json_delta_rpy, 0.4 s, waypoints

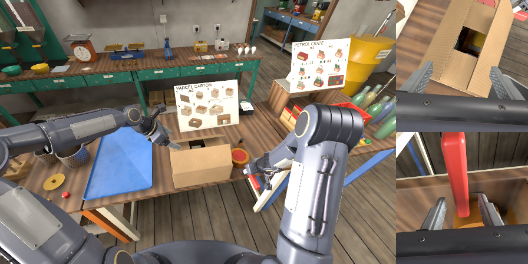R 498 -272 866, 39 8 -92, -19 98 0, 50. L 517 106 1086, 28 -54 -79, -88 -47 1, 90. Base. Head 0 45. Camera 55 0 1593, 71 0 -71, 0 -100 0

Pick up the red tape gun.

{"right": {"position": {"x": 8.0, "y": 2.0, "z": -28.0}, "rotation": {"roll": 0.1, "pitch": 0.3, "yaw": 0.1}}, "left": {"position": {"x": 0.2, "y": 0.6, "z": -0.3}}, "base": {"forward": -0.2, "left": -0.2, "turn_left": 0.0}}
